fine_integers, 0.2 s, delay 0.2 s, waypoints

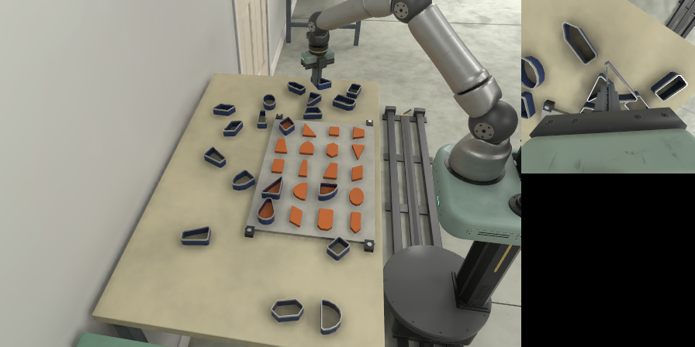R 540 -367 73, 0 0 -100, -86 -52 0, 1. Base. Camera 441 1004 915, 17 -70 -69, -98 -19 -5
54023,-36669,7300,-27334,15423,-53,134,0,0,0

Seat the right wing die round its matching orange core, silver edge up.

54951,-27704,7839,-25607,18242,12,39,2,19,1
